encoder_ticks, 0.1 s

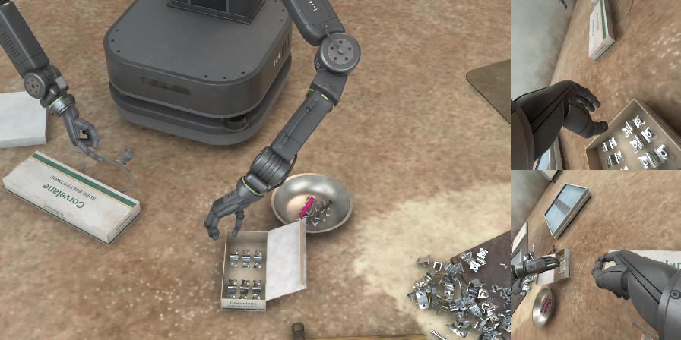R joints 83 39 -132 97 -127 -10 -52, 455 -41 207, -30 91 -30, 82 8 -56, 0, tips 27 66 80, 24 92 102, 5 34 54, -8 32 49, -18 32 46. L joints 35 51 -63 74 97 -31 -80, 529 295 95, 29 11 -95, -35 94 0, 28, tips 13 -21 104, 18 -62 105, 3 -63 105, -11 -64 102, -23 -60 92. Torso joints 110. Camera 1614 775 1482, -66 -25 -71, -36 93 1
2987,2494,545,3155,601,1929,1453,0,27,66,80,24,92,102,5,34,54,-8,32,49,-18,32,46,2452,2633,1334,2885,3156,1690,1142,28,13,-21,104,18,-62,105,3,-63,105,-11,-64,102,-23,-60,92,110

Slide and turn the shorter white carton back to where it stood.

2987,2494,545,3155,601,1930,1453,0,27,65,79,24,92,101,5,34,53,-8,32,49,-18,32,46,2467,2739,1307,3076,3054,1699,1331,42,13,-12,104,18,-70,105,3,-72,105,-11,-72,102,-23,-69,92,110
